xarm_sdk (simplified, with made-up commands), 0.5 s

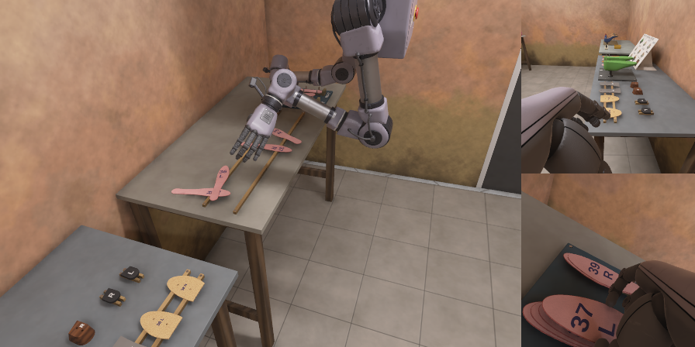R 479 -398 849, 8 -3 -100, -17 -99 1, 24, tips 17 20 109, 23 74 110, 5 45 63, -12 43 56, -28 41 51. L 328 399 1053, 58 21 -79, 27 -96 -5, 96, tips 15 12 123, 26 -105 124, 5 -106 125, -16 -106 122, -40 -102 103. Base. Camera -155 1233 1628, 37 -72 -58, -91 -39 -9
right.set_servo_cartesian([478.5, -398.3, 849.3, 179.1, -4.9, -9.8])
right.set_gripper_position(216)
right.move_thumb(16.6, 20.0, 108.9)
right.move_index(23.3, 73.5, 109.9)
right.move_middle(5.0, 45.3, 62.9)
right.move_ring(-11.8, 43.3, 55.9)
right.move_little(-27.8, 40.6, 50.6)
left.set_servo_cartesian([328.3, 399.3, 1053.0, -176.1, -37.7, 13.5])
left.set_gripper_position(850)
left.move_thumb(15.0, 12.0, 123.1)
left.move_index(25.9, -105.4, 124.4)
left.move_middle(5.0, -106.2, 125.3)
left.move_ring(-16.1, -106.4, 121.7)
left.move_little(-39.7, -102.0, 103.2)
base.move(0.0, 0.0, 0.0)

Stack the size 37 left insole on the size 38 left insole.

right.set_servo_cartesian([474.4, -397.7, 827.4, 179.2, -4.9, -9.4])
right.set_gripper_position(84)
right.move_thumb(18.2, 30.1, 105.9)
right.move_index(22.3, 64.4, 106.7)
right.move_middle(5.0, 45.4, 63.0)
right.move_ring(-11.7, 43.4, 55.9)
right.move_little(-27.6, 40.7, 50.5)
base.move(0.0, -0.1, 0.0)
